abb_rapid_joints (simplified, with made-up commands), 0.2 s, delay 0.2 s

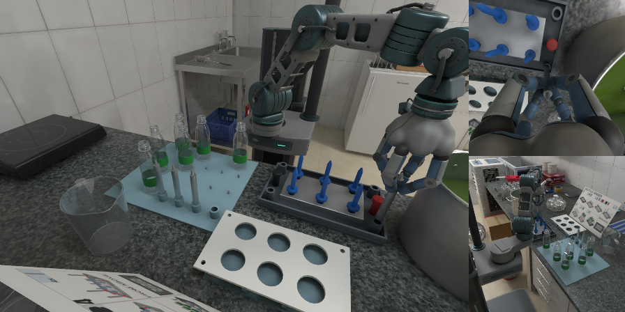R joints -14 -40 28 72 0 79 0, 485 400 167, 1 2 -100, 59 81 2, 9, tips 0 -12 156, 14 0 157, 0 16 156, -14 0 157. Torso joints 543. Base. Camera 978 228 484, -77 -32 -55, -39 92 1
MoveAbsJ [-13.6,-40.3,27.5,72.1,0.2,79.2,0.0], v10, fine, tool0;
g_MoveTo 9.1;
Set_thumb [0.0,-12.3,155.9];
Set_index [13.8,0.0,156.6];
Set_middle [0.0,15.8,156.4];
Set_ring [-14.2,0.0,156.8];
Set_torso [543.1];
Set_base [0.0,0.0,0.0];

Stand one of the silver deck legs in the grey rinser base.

MoveAbsJ [-13.2,-40.8,27.8,73.4,0.0,77.5,0.2], v30, fine, tool0;
g_MoveTo 0.0;
Set_thumb [0.0,8.1,143.4];
Set_index [-19.0,0.0,132.6];
Set_middle [0.0,-16.5,133.9];
Set_ring [19.8,0.0,131.9];
